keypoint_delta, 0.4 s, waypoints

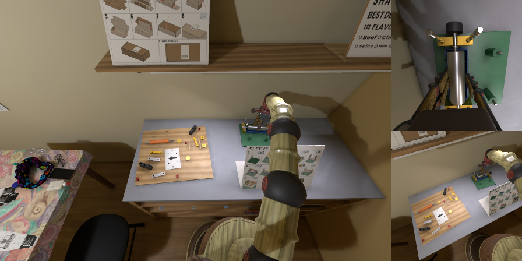R 475 874 712, 0 100 0, -8 0 -100, 43. Base. Camera 932, 0 79 61, 100 0 0

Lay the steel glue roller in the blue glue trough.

R499502500502500510500500490 B500500500
